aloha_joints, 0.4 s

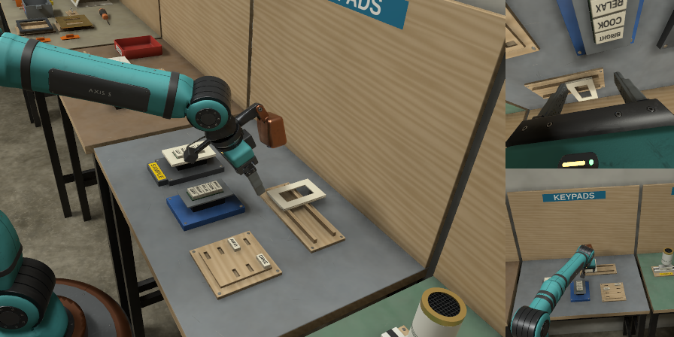R joints 41 -12 116 13 54 -30, 505 -329 82, 41 -12 -91, 28 96 0, 86. Camera -109 -909 670, 61 57 -55, 70 -71 4
[0.708, -0.211, 2.019, 0.219, 0.938, -0.521, 0.78]

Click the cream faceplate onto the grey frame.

[0.701, -0.057, 1.893, 0.223, 0.907, -0.523, 0.78]
